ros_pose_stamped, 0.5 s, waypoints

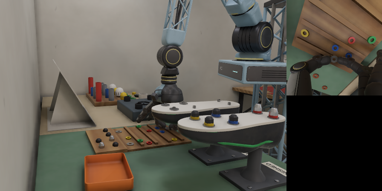R 453 238 20, 0 0 -100, 77 -64 0, 17, tips 0 -21 159, 30 124 157, 0 19 161, -30 121 160. Camera 526 1162 316, 2 -98 -18, -100 -3 1
pose: {position: {x: 0.4531, y: 0.2384, z: 0.0203}, orientation: {x: 0.906, y: 0.423, z: -0.002, w: 0.000}}
gripper: {position: 0.0170}
thumb: {thumb_x: 0.0000, thumb_y: -0.0214, thumb_z: 0.1587}
index: {index_x: 0.0303, index_y: 0.1244, index_z: 0.1569}
middle: {middle_x: 0.0000, middle_y: 0.0189, middle_z: 0.1608}
ring: {ring_x: -0.0303, ring_y: 0.1213, ring_z: 0.1600}

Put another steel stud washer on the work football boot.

pose: {position: {x: 0.4507, y: 0.2419, z: 0.0405}, orientation: {x: 0.906, y: 0.423, z: -0.002, w: 0.000}}
gripper: {position: 0.0020}
thumb: {thumb_x: 0.0000, thumb_y: -0.0197, thumb_z: 0.1564}
index: {index_x: 0.0303, index_y: 0.1116, index_z: 0.1669}
middle: {middle_x: 0.0000, middle_y: 0.0139, middle_z: 0.1584}
ring: {ring_x: -0.0303, ring_y: 0.1159, ring_z: 0.1645}
